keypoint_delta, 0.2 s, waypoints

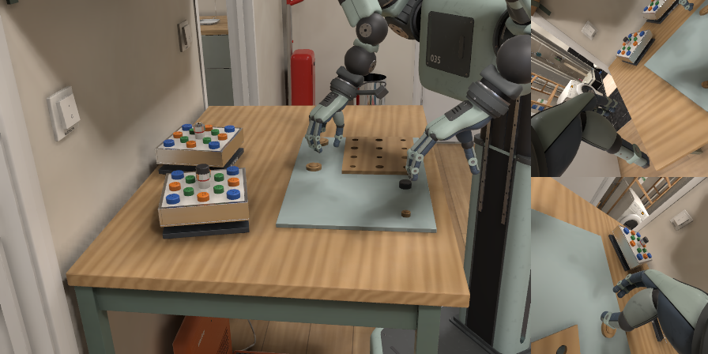R 114 474 1238, 0 100 1, -89 0 -45, 35, tips 13 15 104, 20 63 105, 6 63 105, -9 34 55. L 264 381 858, -1 100 0, 100 1 -4, 81, tips 13 10 103, 18 -89 104, 3 -89 105, -11 -90 102. Base. Camera 563, -2 40 91, 100 5 0

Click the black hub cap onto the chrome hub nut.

R575517465487501509512501489t500500500i500501500m500501500r500500500 L500500500499500501499500500 B500500500
